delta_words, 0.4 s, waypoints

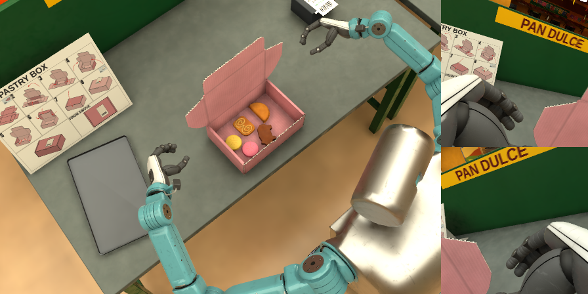R 197 1325 931, -73 50 -47, -54 0 84, 34, tips 15 23 124, 21 71 125, 5 71 125. L -199 1270 545, 57 50 65, 75 0 -66, 34, tips 15 -22 125, 21 -71 126, 4 -71 125. Base. Camera 1527, -6 91 40, 100 6 0

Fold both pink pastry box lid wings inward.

R left 56 up 3 away 25 cw 1 open 1t500500500i500500500m500500500 L left 10 down 52 away 52 cw 1 open 1t500500500i500500499m500500500 B500500500
